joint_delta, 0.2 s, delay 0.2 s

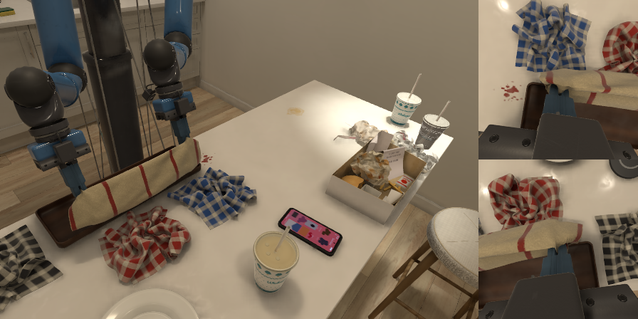R joints 31 10 109 12 -98 -27, 506 -418 1064, 40 0 -92, 0 -100 0, 3. L joints -46 23 90 -16 -95 41, 507 -133 1064, 40 -1 -92, -1 -100 1, 3. Torso joints 838. Base. Camera 1045 -562 1560, -49 61 -63, 73 68 9

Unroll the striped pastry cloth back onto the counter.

R498507501478455501497 L504507498529461500497 B500500500
